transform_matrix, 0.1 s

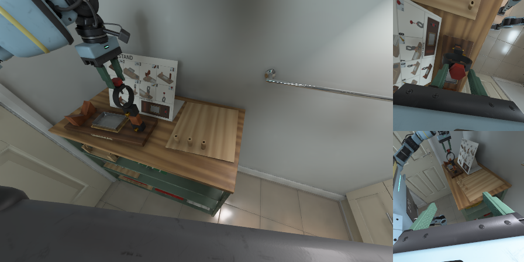R 328 -319 370, 36 82 -45, 90 -43 -6, 110. L 578 337 287, -3 1 -100, -99 13 3, 46. Base. Camera 181 8 528, 64 7 -77, 11 -99 0
right matrix: 0.242 0.901 0.360 0.328 0.380 -0.429 0.819 -0.319 0.893 -0.062 -0.446 0.370; gripper: 0.110
left matrix: -0.134 -0.991 -0.026 0.578 -0.991 0.133 0.010 0.337 -0.007 0.027 -1.000 0.287; gripper: 0.046
base: 0.000 0.000 0.000

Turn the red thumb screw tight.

left matrix: 0.356 -0.934 -0.021 0.578 -0.934 -0.356 0.004 0.338 -0.011 0.018 -1.000 0.287
